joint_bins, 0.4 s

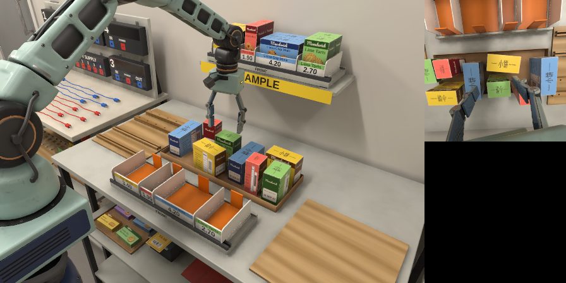R joints -6 52 -16 73 14 59 -24, 635 -34 170, -2 0 -100, -20 98 0, 89. Torso joints 437. Base. Camera -111 -559 665, 67 52 -52, 61 -79 -1

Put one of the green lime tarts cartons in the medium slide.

125 148 125 102 135 135 162 165 128 128 128 128
